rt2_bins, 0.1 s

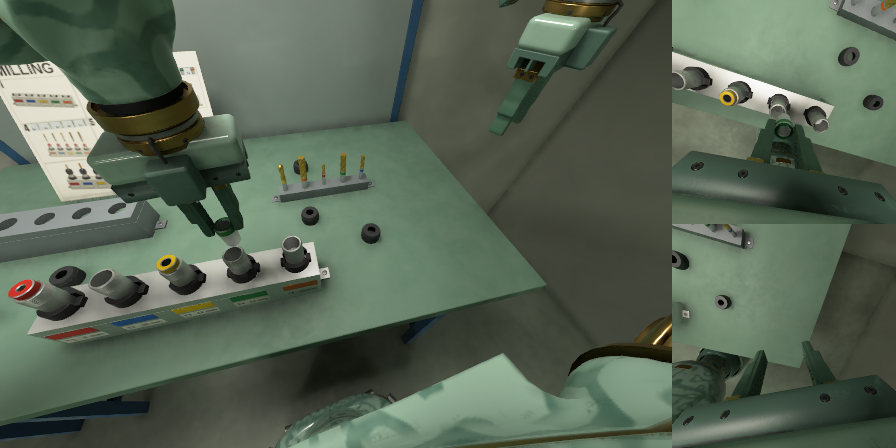R 434 -387 251, -1 0 -100, 36 -93 0, 49. L 413 56 198, 0 0 -100, -1 -100 0, 25. Base. Camera 195 -24 420, 59 -20 -78, -32 -95 0

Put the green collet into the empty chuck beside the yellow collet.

0 128 128 128 128 128 128 141 128 128 128 128 128 128 221 128 127 131
